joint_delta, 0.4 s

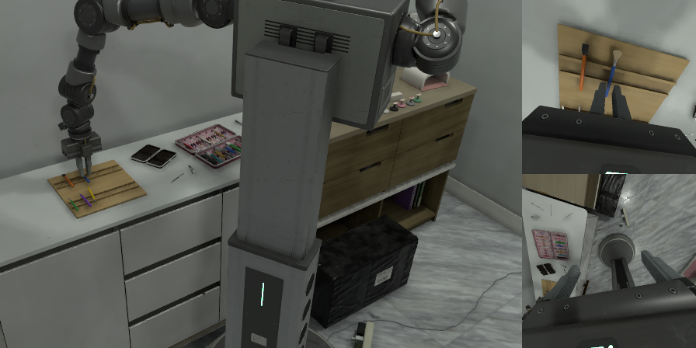R joints 140 -10 -132 102 -31 39 -156, 456 14 1273, 0 0 -100, 0 -100 0, 110. L joints -6 81 -96 72 12 9 -25, 13 706 816, 0 0 -100, 88 -47 0, 13. Torso joints 925. Base. Camera -1187 -377 1828, 78 31 -54, 41 -91 6

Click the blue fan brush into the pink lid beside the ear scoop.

R499500500500500499500500 L544478440471515505510501 B500500500
